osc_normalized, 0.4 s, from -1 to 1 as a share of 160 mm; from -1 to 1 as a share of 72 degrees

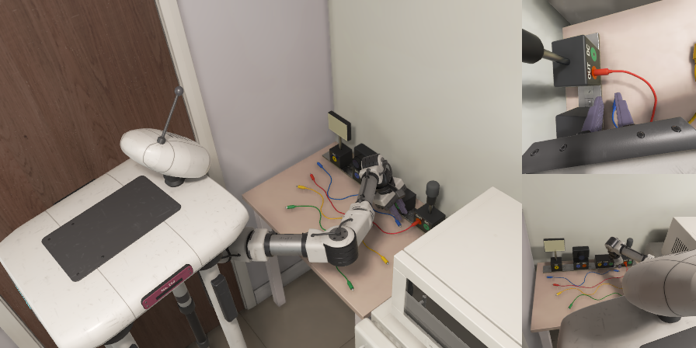R 805 -240 58, 18 -38 -91, -98 -2 -19, 21. Base. Camera -215 -918 1378, 43 61 -67, 73 -67 -14

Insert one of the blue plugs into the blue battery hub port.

[0.005, 0.042, -0.073, 0.006, -0.044, -0.229, 0.61, 0.000, 0.000, 0.000]
